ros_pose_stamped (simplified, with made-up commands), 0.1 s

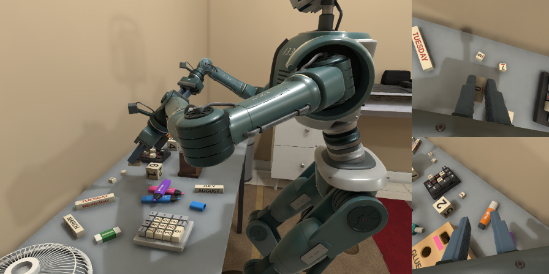R 535 -265 151, 43 63 -64, 82 -57 0, 29. L 537 175 85, 62 3 -78, 5 -100 0, 15. Base. Camera 183 864 426, 19 -92 -35, -98 -20 0
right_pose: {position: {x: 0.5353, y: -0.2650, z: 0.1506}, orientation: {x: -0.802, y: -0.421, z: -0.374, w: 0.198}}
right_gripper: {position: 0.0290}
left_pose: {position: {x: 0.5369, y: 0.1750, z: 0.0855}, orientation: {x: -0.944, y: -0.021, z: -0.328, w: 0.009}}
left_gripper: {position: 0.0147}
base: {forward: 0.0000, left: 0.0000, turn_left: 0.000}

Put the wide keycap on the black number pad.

right_pose: {position: {x: 0.5353, y: -0.2651, z: 0.1505}, orientation: {x: -0.802, y: -0.421, z: -0.374, w: 0.198}}
left_pose: {position: {x: 0.5358, y: 0.1645, z: 0.0953}, orientation: {x: -0.943, y: 0.052, z: -0.329, w: -0.021}}
left_gripper: {position: 0.0100}
